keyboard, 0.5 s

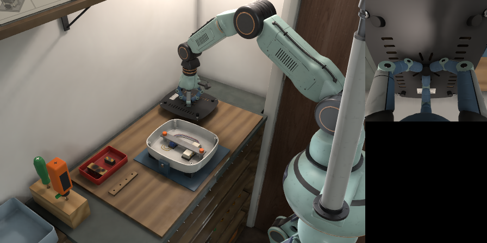R 27 842 1223, 0 100 1, -90 0 -44, 18, tips 0 -17 131, 15 8 131, -15 9 132. Base. Camera 892, 0 61 79, 100 0 0

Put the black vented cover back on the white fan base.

> a3 r65 s23 x15
